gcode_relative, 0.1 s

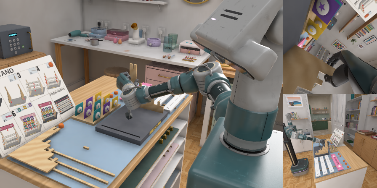R 616 -630 166, 0 -100 2, 100 0 6, 30, tips 14 26 124, 24 70 125, 6 71 125, -10 43 56, -22 42 51. Base. Camera 36 422 624, 41 -82 -40, -88 -47 4

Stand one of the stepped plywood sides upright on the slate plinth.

G91 G1 X0.0 Y0.0 Z0.0 A0.0 B0.0 C0.0 S31.1
M100 (middle) 0.3 1.2 -0.3
